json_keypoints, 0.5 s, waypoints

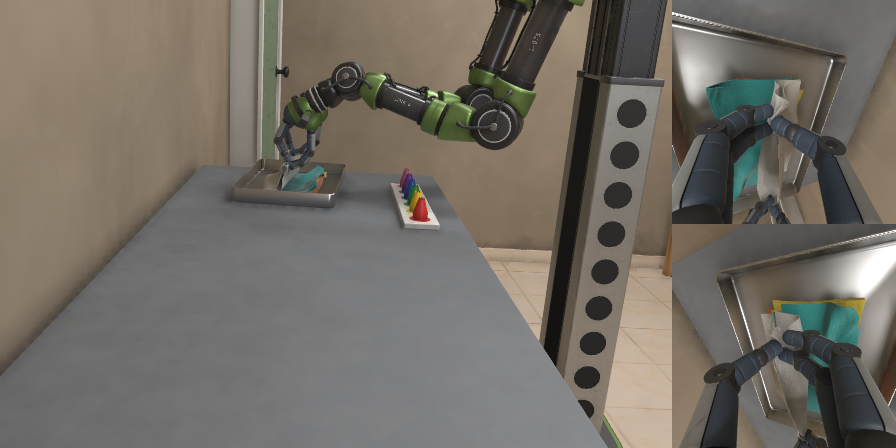R 644 -102 81, 33 0 -95, -94 7 -32, 0, tips 0 -11 143, 12 7 142, -12 -1 146. L 646 87 90, 33 -1 -94, 94 3 33, 0, tips 0 -5 140, 12 -19 145, -12 -19 145. Base. Camera 458 1647 397, 4 -96 -28, -100 -5 5
{"right": {"points": [605.1, -102.0, 194.3, 653.6, -103.1, 84.1, 634.7, -101.7, 77.6], "thumb": [0.0, -10.9, 142.6], "index": [11.5, 7.1, 141.8], "middle": [-11.5, -0.6, 145.6]}, "left": {"points": [606.5, 87.9, 203.4, 655.4, 87.4, 93.3, 636.6, 86.7, 86.8], "thumb": [0.0, -5.5, 140.3], "index": [11.5, -19.3, 144.8], "middle": [-11.5, -18.7, 144.9]}, "base": [0.0, 0.0, 0.000]}

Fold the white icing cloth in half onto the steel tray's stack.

{"right": {"points": [567.5, -102.8, 176.4, 623.4, -104.7, 69.7, 605.0, -103.4, 61.9], "thumb": [0.0, 11.5, 130.3], "index": [11.5, -1.7, 138.2], "middle": [-11.5, -22.2, 133.3]}, "left": {"points": [572.9, 92.8, 185.1, 629.9, 91.0, 79.0, 611.6, 90.4, 71.1], "thumb": [0.0, -22.3, 127.4], "index": [11.5, -1.7, 137.9], "middle": [-11.5, -0.8, 137.4]}, "base": [0.0, -0.3, 0.000]}
